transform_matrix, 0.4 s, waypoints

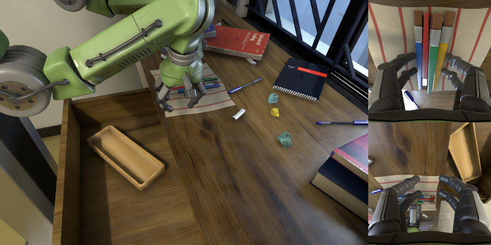R 399 -153 872, 1 26 -97, -100 4 0, 38, tips 18 -27 147, 18 27 147, -18 27 147, -18 -27 147. L 477 -7 821, 0 0 -100, 4 100 0, 58, tips 18 39 147, 18 -35 147, -18 -35 147, -18 34 147. Base. Camera 265 -617 1256, 22 69 -69, 95 -30 0
right matrix: -0.036 -0.999 0.013 0.399 -0.965 0.038 0.259 -0.153 -0.259 -0.003 -0.966 0.872; gripper: 0.038; thumb: 0.018 -0.027 0.147; index: 0.018 0.027 0.147; middle: -0.018 0.027 0.147; ring: -0.018 -0.027 0.147
left matrix: -0.999 0.036 0.005 0.477 0.036 0.999 0.001 -0.007 -0.005 0.001 -1.000 0.821; gripper: 0.058; thumb: 0.018 0.039 0.147; index: 0.018 -0.035 0.147; middle: -0.018 -0.035 0.147; ring: -0.018 0.034 0.147
base: 0.000 0.000 0.000

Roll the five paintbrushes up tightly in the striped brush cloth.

right matrix: -0.036 -0.999 0.012 0.399 -0.965 0.038 0.259 -0.154 -0.259 -0.003 -0.966 0.871; thumb: 0.018 -0.026 0.147; index: 0.018 0.028 0.147; ring: -0.018 -0.026 0.147
left matrix: -1.000 0.027 -0.003 0.476 0.027 1.000 0.007 -0.008 0.003 0.007 -1.000 0.821; gripper: 0.043; thumb: 0.018 0.034 0.146; index: 0.018 -0.025 0.146; middle: -0.018 -0.026 0.145; ring: -0.018 0.023 0.145
